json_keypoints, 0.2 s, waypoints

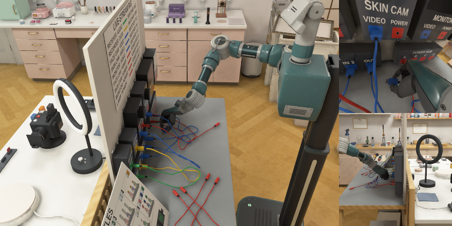R 600 77 54, 17 40 -90, 92 -39 0, 6, tips 15 33 124, 17 62 125, 7 45 62, -10 43 56, -22 41 51. Base. Camera 226 1166 972, 25 -77 -58, -96 -28 -3
{"arm": {"points": [579.5, 29.8, 162.6, 588.7, 82.4, 54.3, 612.2, 72.3, 54.5], "thumb": [14.9, 32.8, 123.9], "index": [16.8, 62.1, 125.0], "middle": [6.9, 44.8, 62.4], "ring": [-9.9, 43.0, 55.7], "little": [-22.3, 41.5, 50.6]}, "base": [0.0, 0.0, 0.000]}

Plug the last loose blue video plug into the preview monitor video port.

{"arm": {"points": [571.7, 19.4, 181.7, 591.0, 68.7, 73.6, 607.9, 58.1, 73.6], "thumb": [16.6, 55.6, 115.7], "index": [19.5, 40.3, 116.0], "middle": [6.9, 44.8, 62.3], "ring": [-9.9, 43.1, 55.6], "little": [-22.0, 41.5, 50.5]}, "base": [-0.1, 0.0, 0.000]}
